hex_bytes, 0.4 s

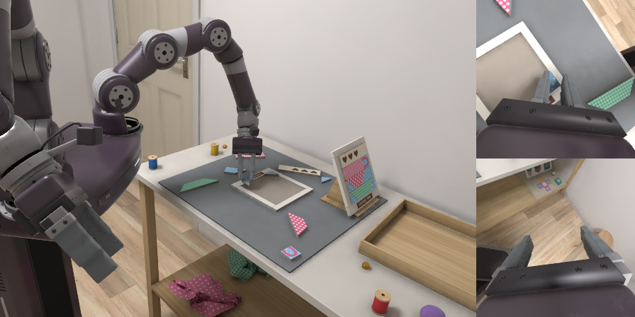R -155 336 384, 65 73 -20, 21 -43 -88, 94. L 52 576 1057, 0 83 -55, -100 0 0, 24. Base. Camera 1432, 2 44 90, 100 -5 0

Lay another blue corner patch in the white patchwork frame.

8008008008008008000007C07F3830800800800CDA800800800
